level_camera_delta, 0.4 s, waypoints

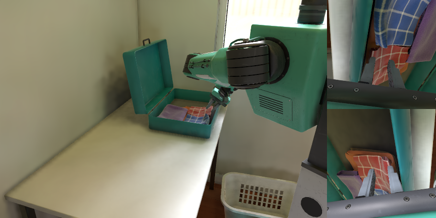R 319 580 1467, -54 84 7, 78 53 -33, 26. L 280 579 1354, -47 85 26, -82 -52 22, 25. Base. Camera 1443, 0 40 92, 100 -1 0

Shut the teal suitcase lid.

R502470499496499488508 L502471500496502489509 B500500500
